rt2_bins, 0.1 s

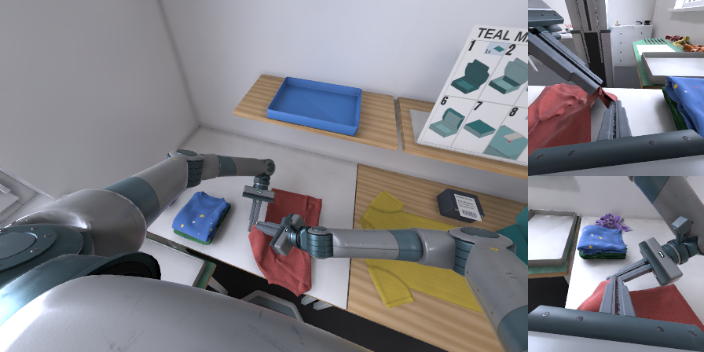R 404 128 903, 22 75 -62, 96 -28 0, 4. L 406 169 842, -87 -6 -49, -12 99 10, 2. Base. Head 18 52. Camera 128 23 1593, 58 19 -79, 31 -95 0

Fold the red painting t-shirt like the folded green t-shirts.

0 128 128 128 128 128 128 243 127 129 128 134 128 132 255 128 128 128 128 128
